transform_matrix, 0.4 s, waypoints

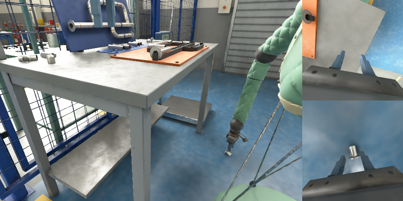R 308 -598 74, 0 0 -100, 15 99 0, 46. L 583 253 941, 0 0 -100, -26 97 0, 46. Camera 182 568 943, 55 -72 -43, -79 -61 1
right matrix: -0.989 0.147 -0.003 0.308 0.147 0.989 0.003 -0.598 0.003 0.002 -1.000 0.074; gripper: 0.046
left matrix: -0.965 -0.261 -0.002 0.583 -0.261 0.965 0.000 0.253 0.002 0.000 -1.000 0.941; gripper: 0.046

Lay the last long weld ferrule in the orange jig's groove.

right matrix: -0.992 0.122 -0.002 0.309 0.122 0.992 -0.003 -0.598 0.002 -0.003 -1.000 0.026
left matrix: -0.965 -0.262 -0.002 0.583 -0.262 0.965 0.000 0.254 0.002 0.000 -1.000 0.941
